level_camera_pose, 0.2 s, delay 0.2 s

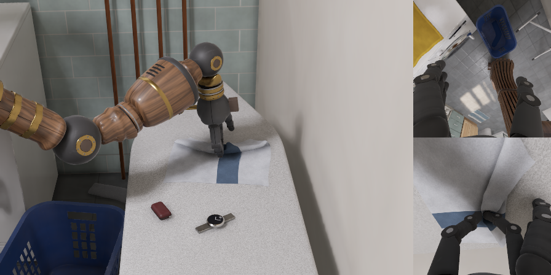R 25 853 1278, 13 99 -4, 9 3 100, 0, tips 0 -8 145, 23 92 137, 0 10 146, -23 93 137. L -713 587 1645, 0 100 0, 74 0 -67, 126, tips 0 76 145, 23 -74 147, 0 -74 147, -23 -74 147. Camera 1755, 0 54 84, 100 1 0
R506713569513599496509503600000t500500500i500500500m500500500r500500500 L322647661500600500574500433126t500500500i500500500m500500500r500500500

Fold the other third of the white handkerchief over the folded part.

R506708568509600497539499592008t500494500i500510492m500502500r500505495
